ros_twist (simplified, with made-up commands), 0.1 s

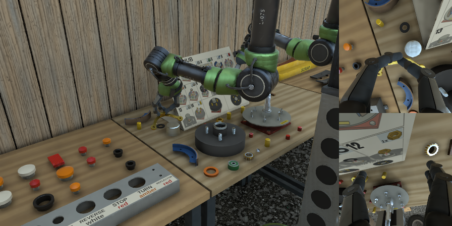R 457 -185 127, 0 0 -100, -15 -99 0, 126, tips 0 -75 146, 12 74 147, -12 74 147. L 452 295 121, 36 6 -93, -39 -90 -21, 2, tips 0 11 143, 12 6 140, -12 -21 147. Base. Camera -429 914 618, 73 -54 -43, -61 -79 -5

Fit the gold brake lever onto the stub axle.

right_twist: {linear: {x: 0.000, y: 0.000, z: 0.000}, angular: {x: 0.00, y: 0.00, z: 0.00}}
right_gripper: {position: 0.126}
right_thumb: {thumb_x: 0.000, thumb_y: 0.000, thumb_z: 0.000}
right_index: {index_x: 0.000, index_y: 0.000, index_z: 0.000}
right_middle: {middle_x: 0.000, middle_y: 0.000, middle_z: 0.000}
left_twist: {linear: {x: -0.034, y: -0.065, z: 0.031}, angular: {x: 0.71, y: -0.23, z: -1.48}}
left_gripper: {position: 0.000}
left_thumb: {thumb_x: 0.000, thumb_y: 0.000, thumb_z: 0.000}
left_index: {index_x: 0.000, index_y: 0.000, index_z: 0.000}
left_middle: {middle_x: 0.000, middle_y: 0.000, middle_z: 0.000}
cmd_vel: {linear: {x: 0.000, y: 0.000}, angular: {z: 0.00}}
